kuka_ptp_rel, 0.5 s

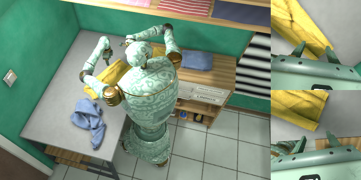R joints 100 36 -90 119 -127 108 -1, 432 -115 126, 4 2 -100, 76 -65 1, 69. L joints 82 14 -64 89 125 -140 -9, 516 46 128, -2 -2 -100, 76 -65 0, 69. Torso joints 260. Base. Camera -584 497 1501, 46 -29 -84, -56 -83 -2

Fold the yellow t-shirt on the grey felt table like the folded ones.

R: PTP_REL {A1 -6.52, A2 -1.69, A3 0.40, A4 1.67, A5 -7.17, A6 0.08, A7 21.60}
R: GRIP(52.2)
L: PTP_REL {A1 -3.94, A2 -12.35, A3 3.13, A4 -15.61, A5 -14.40, A6 3.01, A7 -27.67}
L: GRIP(52.1)
